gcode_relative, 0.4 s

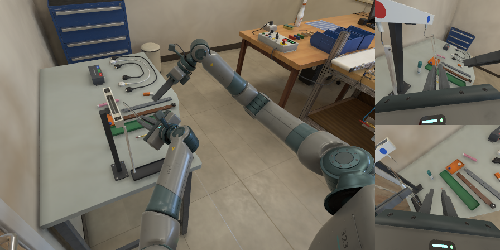R 693 -529 240, 61 24 -76, -2 -95 -32, 26. L 707 -396 219, 78 -53 -33, -38 -82 42, 8. Camera 405 175 772, 16 -72 -67, -97 -24 3

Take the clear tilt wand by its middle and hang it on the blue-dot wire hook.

T1 G91 G1 X0.0 Y-0.1 Z0.0
T2 G91 G1 X9.6 Y-1.4 Z6.1 A1.6 B-2.3 C-0.1 S0.2
